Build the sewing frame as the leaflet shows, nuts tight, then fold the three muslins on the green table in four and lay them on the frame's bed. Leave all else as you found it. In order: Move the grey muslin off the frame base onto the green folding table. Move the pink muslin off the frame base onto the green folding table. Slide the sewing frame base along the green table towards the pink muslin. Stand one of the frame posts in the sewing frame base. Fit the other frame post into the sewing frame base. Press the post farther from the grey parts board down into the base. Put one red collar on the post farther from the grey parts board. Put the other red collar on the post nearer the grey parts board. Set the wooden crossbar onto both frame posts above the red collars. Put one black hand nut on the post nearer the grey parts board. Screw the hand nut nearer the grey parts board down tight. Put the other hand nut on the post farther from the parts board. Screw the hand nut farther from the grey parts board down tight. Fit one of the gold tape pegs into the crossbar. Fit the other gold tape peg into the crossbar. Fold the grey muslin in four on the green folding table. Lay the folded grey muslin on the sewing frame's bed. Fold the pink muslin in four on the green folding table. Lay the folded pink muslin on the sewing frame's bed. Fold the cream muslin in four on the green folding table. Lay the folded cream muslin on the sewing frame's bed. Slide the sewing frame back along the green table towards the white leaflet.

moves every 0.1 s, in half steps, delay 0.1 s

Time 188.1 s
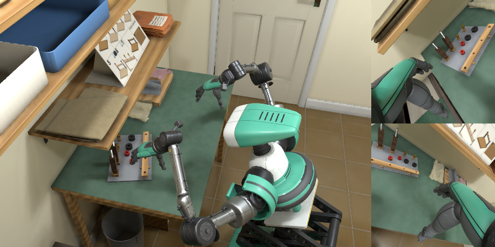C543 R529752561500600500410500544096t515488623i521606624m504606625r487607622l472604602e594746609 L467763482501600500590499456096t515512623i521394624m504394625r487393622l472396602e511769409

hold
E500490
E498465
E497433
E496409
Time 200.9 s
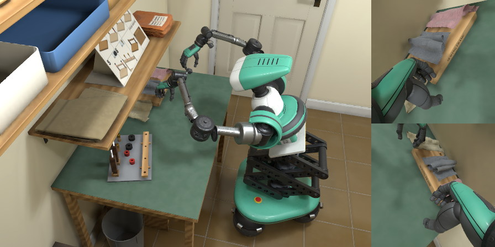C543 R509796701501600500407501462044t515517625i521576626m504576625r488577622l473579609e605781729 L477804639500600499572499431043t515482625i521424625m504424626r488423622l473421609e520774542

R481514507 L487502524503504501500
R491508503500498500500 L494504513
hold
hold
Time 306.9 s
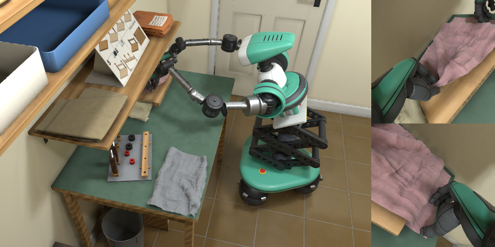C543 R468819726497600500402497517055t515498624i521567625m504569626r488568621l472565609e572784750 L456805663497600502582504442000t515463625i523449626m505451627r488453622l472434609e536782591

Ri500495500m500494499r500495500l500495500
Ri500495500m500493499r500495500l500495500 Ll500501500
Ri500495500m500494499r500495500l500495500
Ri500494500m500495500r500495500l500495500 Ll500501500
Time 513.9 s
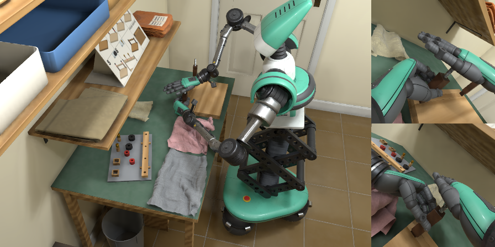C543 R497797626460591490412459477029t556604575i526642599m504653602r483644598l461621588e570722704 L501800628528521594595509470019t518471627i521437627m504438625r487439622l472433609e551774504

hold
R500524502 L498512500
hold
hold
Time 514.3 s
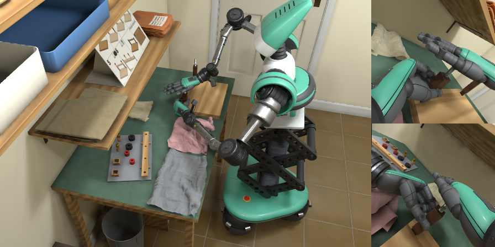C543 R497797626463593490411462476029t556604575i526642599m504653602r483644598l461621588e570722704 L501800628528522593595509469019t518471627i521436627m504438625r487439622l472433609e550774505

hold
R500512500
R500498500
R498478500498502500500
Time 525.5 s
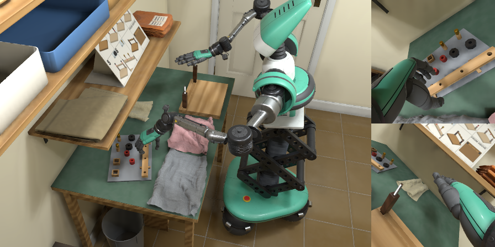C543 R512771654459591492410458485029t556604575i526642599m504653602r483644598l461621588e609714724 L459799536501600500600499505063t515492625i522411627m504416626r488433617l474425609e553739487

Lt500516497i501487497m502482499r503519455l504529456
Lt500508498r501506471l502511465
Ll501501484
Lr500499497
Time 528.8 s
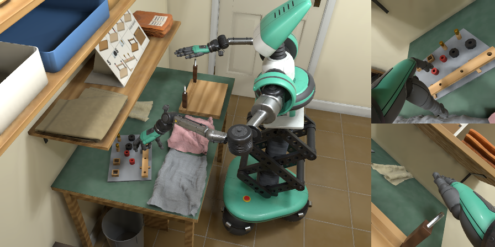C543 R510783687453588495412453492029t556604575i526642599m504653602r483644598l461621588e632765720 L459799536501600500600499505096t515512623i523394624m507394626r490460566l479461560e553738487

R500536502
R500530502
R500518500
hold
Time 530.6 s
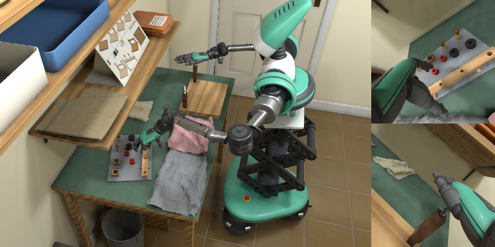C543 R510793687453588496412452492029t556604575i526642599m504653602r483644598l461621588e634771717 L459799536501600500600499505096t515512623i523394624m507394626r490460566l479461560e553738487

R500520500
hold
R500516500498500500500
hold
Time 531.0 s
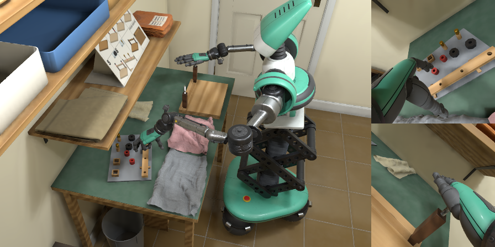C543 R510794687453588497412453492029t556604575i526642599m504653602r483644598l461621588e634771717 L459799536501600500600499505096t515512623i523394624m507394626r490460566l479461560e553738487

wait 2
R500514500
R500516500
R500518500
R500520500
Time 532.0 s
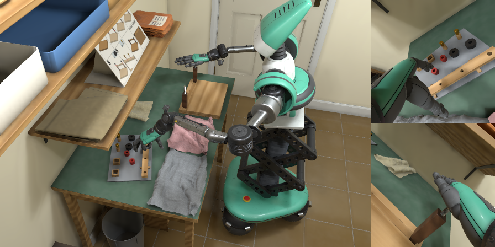C543 R510796687453588496412452492029t556604575i526642599m504653602r483644598l461621588e635772716 L459799536501600500600499505096t515512623i523394624m507394626r490460566l479461560e553738487

R500520500
R500518502
R500518502
hold
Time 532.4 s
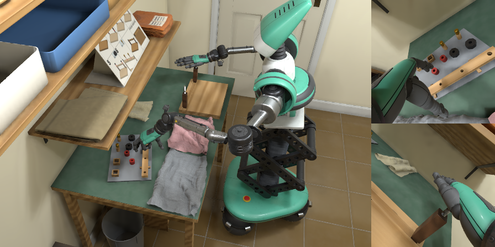C543 R510798687453588496412453492029t556604575i526642599m504653602r483644598l461621588e635772716 L459799536501600500600499505096t515512623i523394624m507394626r490460566l479461560e553738487

hold
R500516500
R500518500
R500520502
R500524502
R500528502
R500530502
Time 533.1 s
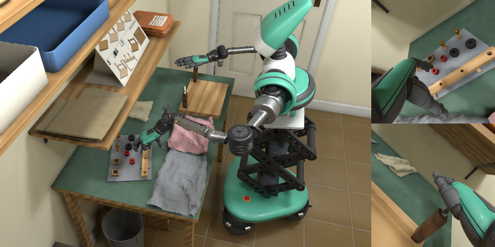C543 R510798687453588497412453492029t556604575i526642599m504653602r483644598l461621588e635772716 L459799536500600500600500505096t515512623i523394624m507394626r490460566l479461560e553738487

R500532502
R498534502
hold
hold
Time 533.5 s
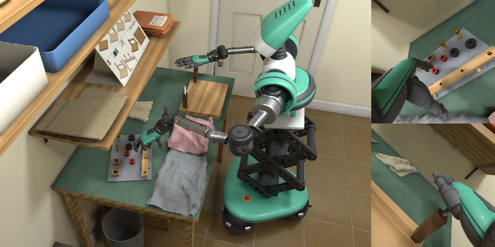C543 R510798687453588497412453491029t556604575i526642599m504653602r483644598l461621588e634773716 L459799536500600500600500505096t515512623i523394624m507394626r490460566l479461560e553738487

R498522502
R498506502
R498484502
R498462502 L498498502
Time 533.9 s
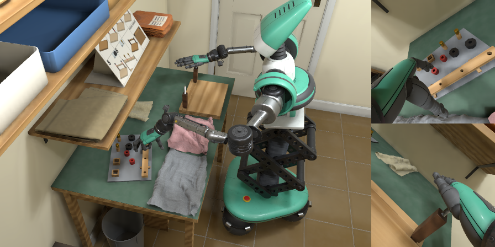C543 R510798687454589497412454492029t556604575i526642599m504653602r483644598l461621588e634772716 L459799536501600500600499505096t515512623i523394624m507394626r490460566l479461560e553738487

R500446502499498504500
R505446503498494502500
R513452518498488502500
R524458535498482500500e528390536
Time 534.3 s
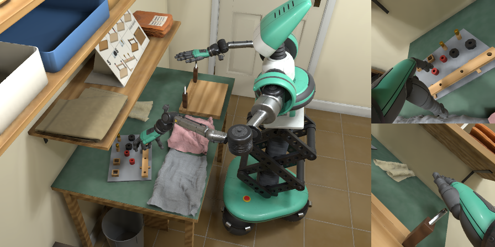C543 R510788688453588494413452490029t556604575i526642599m504653602r483644598l461621588e634767719 L459799536501600500600499505096t515512623i523394624m507394626r490460566l479461560e553738487

R529468544500482500500e536408523
R530474546500484502500e539460502
R530480550500484502500e536512486
R531486556500482502500e531534481
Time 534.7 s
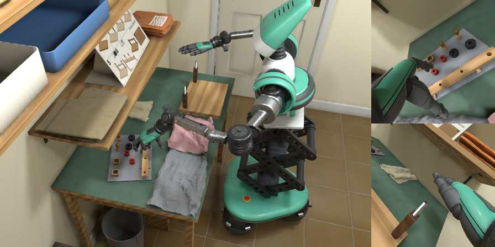C543 R516781696453587488415452479029t556604575i526642599m504653602r483644598l461621588e641751723 L459799536501600500600499505096t515512623i523394624m507394626r490460566l479461560e553739487

R533494556500478502500
R533502554500478500500
R531500554498478500500
R531500554500478500500
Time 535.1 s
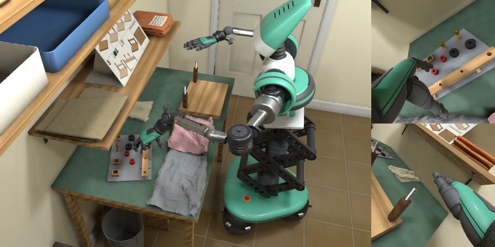C543 R523780707454587481419451467029t556604575i526642599m504653602r483644598l461621588e646759719 L459799536501600500600499505096t515512623i523394624m507394626r490460566l479461560e553738487

R533502554500478500500
R531504556500478500500
R529506558500480500500e485500504
R527508556500480500500e483490509
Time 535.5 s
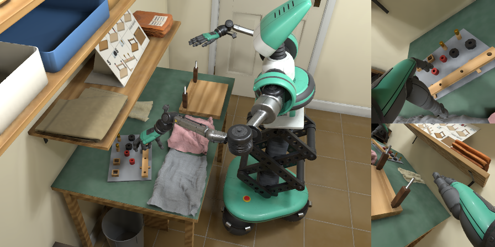C543 R530780718457586474426450455029t556604575i526642599m504653602r483644598l461621588e644765718 L459799536501600500600499505096t515512623i523394624m507394626r490460566l479461560e553738487

R526508549500484500500e483488511
R520506537500488500500
R512504522500492498500
R504500512
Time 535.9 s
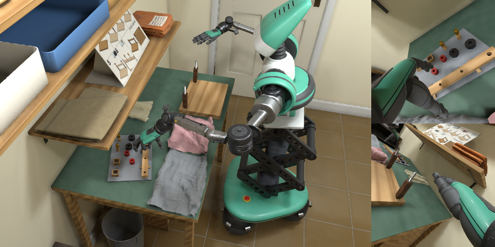C543 R534782728460586469432449448029t556604575i526642599m504653602r483644598l461621588e641763719 L459799536501600500600499505096t515512623i523394624m507394626r490460566l479461560e553738487

hold
hold
hold
Ri500496503m500499501
Rt503494506i499459521m500483514r500493507l499502497
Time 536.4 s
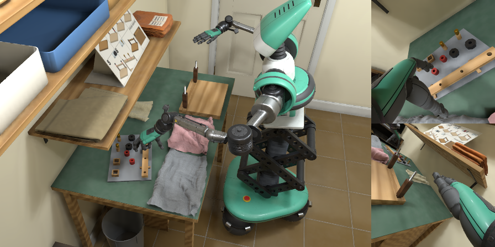C543 R535782728461586468432450447029t556604575i526642599m504653602r483644598l461621588e640762720 L459799536501600500600499505096t515512623i523394624m507394626r490460566l479461560e553738487

Rt502484515i496415506m500427522r502455523l501482513
Rt493473522i495408465m501393488r506407506l509439514
Rt478468522i496442445m501409451r507403460l516418483
Rt480478513i498483459m501458441r505440439l515438453
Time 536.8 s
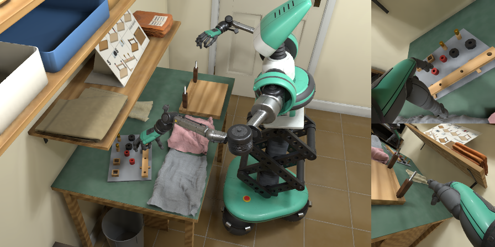C543 R535782728461586469432450447000t553584593i521546592m505560613r487574617l466581606e640762720 L459799536501600500600499505096t515512623i523394624m507394626r490460566l479461560e553738487

Rt487488505r502484454l509476453
Rt494496501i500500495l504499477
Rt498497501i500501497m500500497r500501496l501501494
L498500500t500495501i500505501m500504500
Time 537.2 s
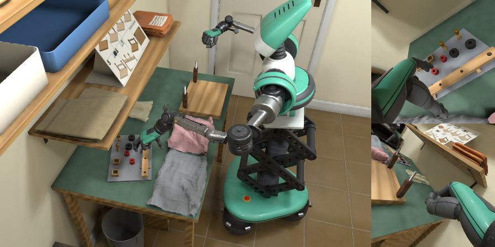C543 R535782728461586469432450447000t535568602i520541565m505540565r490537560l478537556e640762720 L459799536501600500600499505096t515512623i523394624m507394626r490460566l479461560e553738487

Rt500498500m500500499 L496502499t500490502i500511501m500510500
L489506498t500489501i500512501m500511500
L485508494t500487500m500511500
L481510493t500490500i501508499m500512500
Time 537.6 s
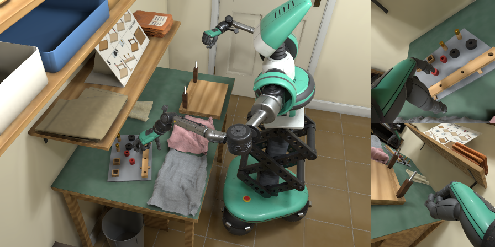C543 R535782728461586469432450447000t535565602i520542564m505540564r490538559l478537555e640762720 L457800536501600500600499505081t515502625i523407626m507404626r490460566l479461560e552739488

L479510493t500489500i501509500m500512500
L479512495t500487500i500510500m500512500
L479512493500500502500t500489500i500511500m500507500
L479512493t500497500i500504500m500505500
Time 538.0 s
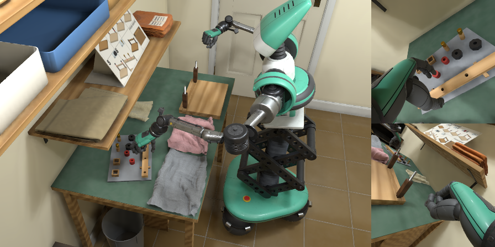C543 R535782728461586469432450447000t535565602i520542564m505540564r490538559l478537555e640762720 L453802534501600500600499505054t515487625i524417626m507419626r490460566l479461560e550739490

L479510493t500498500i500505500m500504500
L479510493m500503499
L477510494t501487498i499508499m500507498r500499498l500499498
L477510494t500498500i500501500m500501500r500499500l500500499
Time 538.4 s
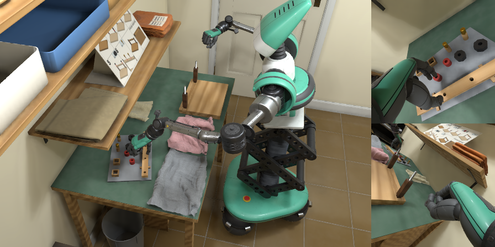C543 R535782728461586469432450447000t535565602i520542564m505540564r490538559l478537555e640762720 L448805533500600500600500505045t515484625i524423626m507424625r490460566l479461560e547741492

L479512493i500499500
L479512495r500500501
L479512493
L479510493
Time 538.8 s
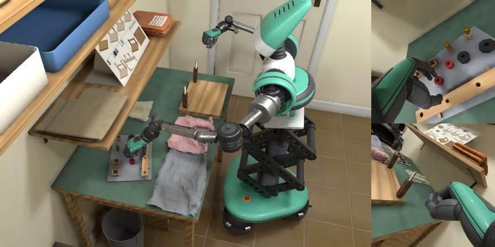C543 R535782728461586469432450447000t535565602i520542564m505540564r490538559l478537555e640762720 L444807532500600500600500505043t515482625i524424626m507424625r490459566l478461559e544742495

L479510493
L481508495
L485506496
L491504497
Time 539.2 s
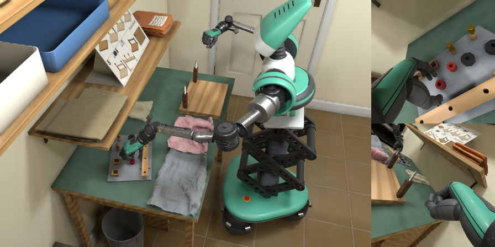C543 R535782728461586469432450447000t535565602i520542564m505540564r490538559l478537555e640762720 L440809531500600500600500505043t515482625i524424626m507424625r490459566l478461559e541743498

hold
hold
hold
L498504502
L496510503
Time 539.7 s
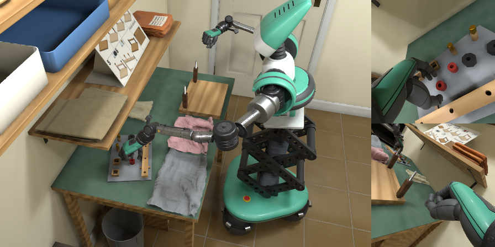C543 R535782728461586469432450447000t535565602i520542564m505540564r490538559l478537555e640762720 L439810531500600500600500505043t515482625i524424626m507424625r490459566l478461559e541744498

L497514505
L499514504
L498516502
L500516500
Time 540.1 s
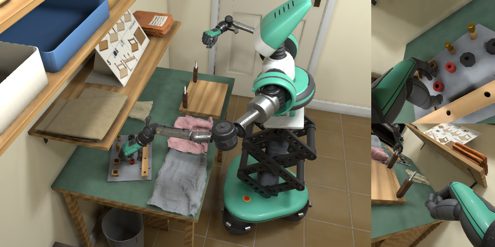C543 R535782728461586469432450447000t535565602i520542564m505540564r490538559l478537555e640762720 L438813531500600500600500505043t515482625i524424626m507424625r490459566l478461559e540745500

L500514500
L500512500
hold
hold
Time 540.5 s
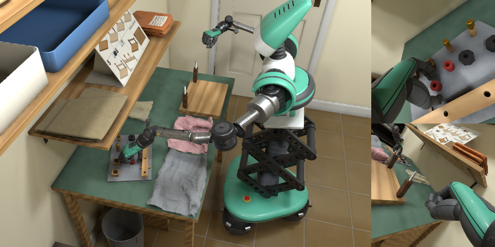C543 R535782728461586469432450447000t535565602i520542564m505540564r490538559l478537555e640762720 L438816531500600500600500505043t515482625i524424626m507424625r490459566l478461559e539746500

hold
Lt500496500i500503500m500503500
Lt500494500i500506500m500505500
Lt500494500m500505500
Lt500495500i500506500m500505500
Lt500495500i500506500m500505500
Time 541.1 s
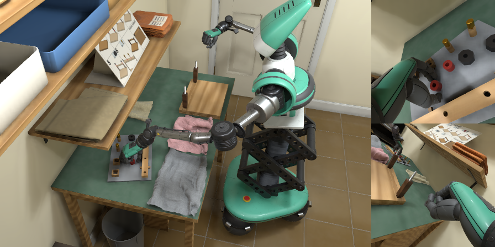C543 R535782728461586468432450447000t535565602i520542564m505540564r490538559l478537555e640762720 L438816531500600500600500505034t515477625i524429626m507428625r490459566l478461559e539746500

Lt500495500i500506500m500505500
Lt500495500i500506500m500505500
Lt500495500i500506500m500505500
Lt500500499i500501500m500505500
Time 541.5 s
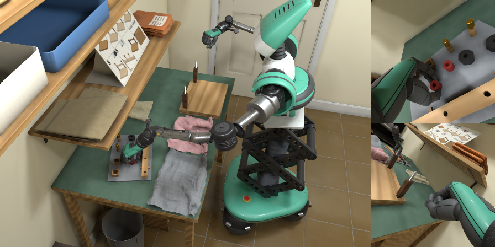C543 R535782728461586468432450447000t535565602i520542564m505540564r490538559l478537555e640762720 L438816531500600500600500505022t515472625i524435626m507434625r490459566l478461559e539746500

Lt500497499i500502499m500501499
Lt501492498i499504499m500502499r500500499l501500499
Lt501490498i499504499r500500497l501500497
Lt501492498
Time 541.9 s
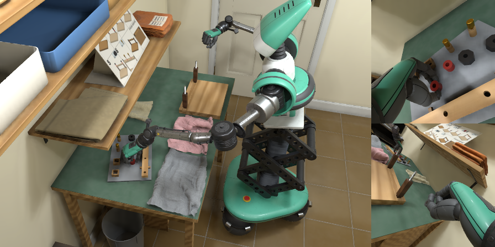C543 R535782728461586468432450447000t535565602i520542564m505540564r490538559l478537555e640762720 L438816531500600500600500505021t515472624i524437626m507436625r490459566l479461559e539746500

Lm499503499r500500497
Lr500500497l500500498
Ll500499498
Lr500500497l500499498
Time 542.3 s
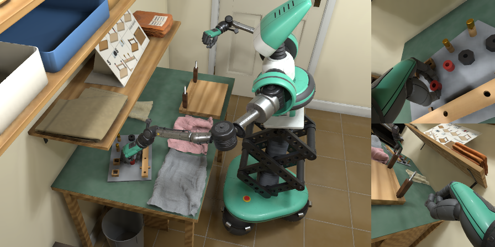C543 R535782728461586468432450447000t535565602i520542564m505540564r490538559l478537555e640762720 L438816531500600500600500505020t515471624i524437626m506436626r490460562l479461556e539746500

Li500505499r500499498l500499498
Lr500499498
Ll500499499
Lt500492498i499505498r500499498l500499499
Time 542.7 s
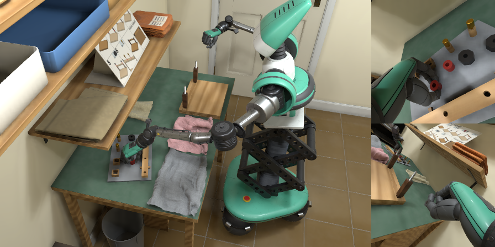C543 R535782728461586468432450447000t535565602i520542564m505540564r490538559l478537555e640762720 L438816531500600500600500505020t515471624i524437626m506436625r490459559l478460553e539746500

hold
Lm500503498
Lr499499499l500500499
hold
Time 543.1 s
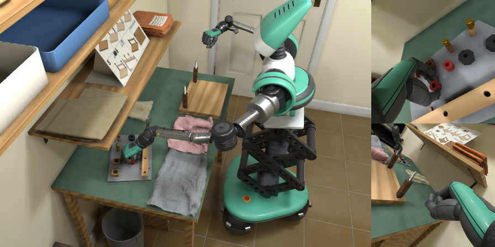C543 R535782728461586468432450447000t535565602i520542564m505540564r490538559l478537555e640762720 L438816531500600500600500505019t514471624i524437625m506436625r490458557l478459552e539746500

Lt502492498
L500500500
Lt502491498m500504499r500500499l500499499
hold
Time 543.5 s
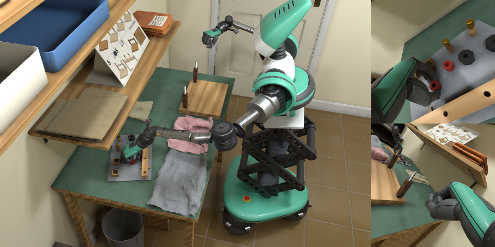C543 R535782728461586469432450447000t535565602i520542564m505540564r490538559l478537555e640762720 L438816531500600500600500505019t514471624i524437625m506436625r490457557l478459552e539746500

hold
L500494500
L500486500
L500480500
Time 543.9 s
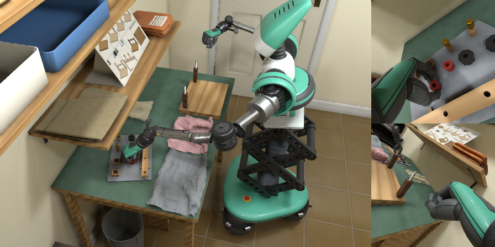C543 R535782728461586469432450447000t535565602i520542564m505540564r490538559l478537555e640762720 L438815531500600500600500505019t514471624i524437625m506436625r490457556l478458551e539746500

L502480500
L502480498
L500478498
L500480500
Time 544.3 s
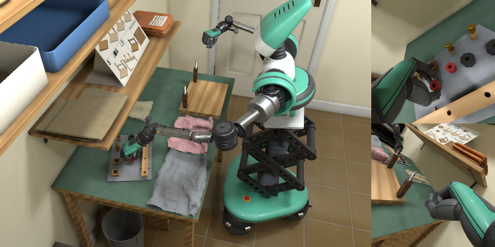C543 R535782728461586468432450447000t535565602i520542564m505540564r490538559l478537555e640762720 L438811531500600500600500505019t514471624i524437625m506436625r490457556l478458551e540745499

L500482502e500488498
hold
L500496500
hold
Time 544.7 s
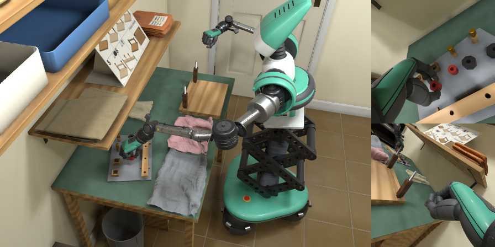C543 R535782728461586468432450447000t535565602i520542564m505540564r490538559l478537555e640762720 L438808531500600500600500505019t514471624i524437625m506436625r490457556l478458551e540743499

hold
L511500502500502500500
L521498505
L533496505500504500500
L539496506500504500500
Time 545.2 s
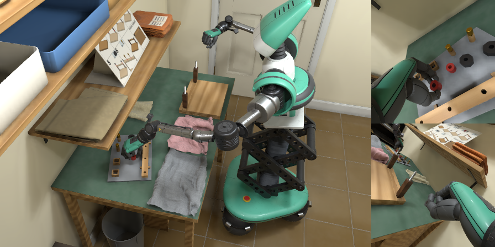C543 R535782728461586468432450447000t535565602i520542564m505540564r490538559l478537555e640762720 L441808532500600500600500504019t514471624i524437625m506436625r490457556l478458551e541743498

L550494510500506500500t503491498i499506498r500499500
L557492515502506500500
L562488521502508500500
L563486527500510500500
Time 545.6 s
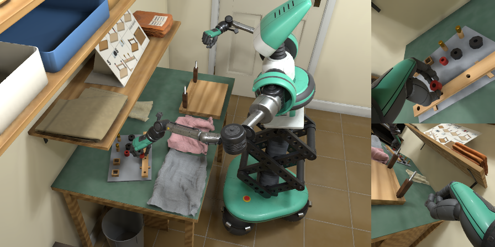C543 R535782728461586468432450447000t535565602i520542564m505540564r490538559l478537555e640762720 L451807534499600500600501500019t515471624i524437625m506437625r490457556l478458551e548741491

L560482535500512498500
L555480542500514498500
L550472547500516498500
L548466549500518500500
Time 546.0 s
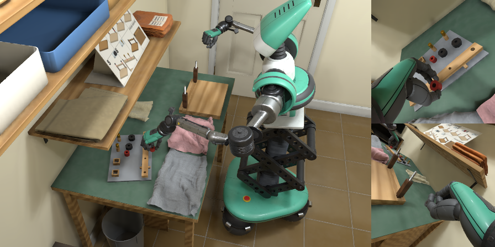C543 R535782728461586468432450447000t535565602i520542564m505540564r490538559l478537555e640762720 L463803542499600500600501491019t516471624i524437625m506437625r490457556l478458551e554740487

L547458553502518500500
L546454558502518498500
L542450560500518498500t501491498m501502499
L540450562500518500500
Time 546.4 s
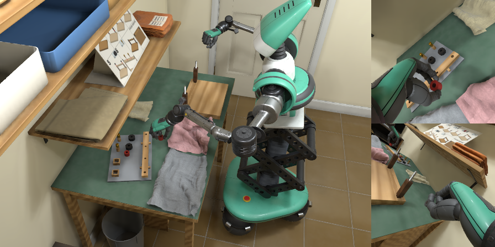C543 R535782728461586468432450447000t535565602i520542564m505540564r490538559l478537555e640762720 L473795553500600500598500478019t516471624i524437625m506437625r490457556l478458551e556738485

L539448565500518500500e489486506
L537450567500518498500
L535452567500518498500
L535460567500518500500
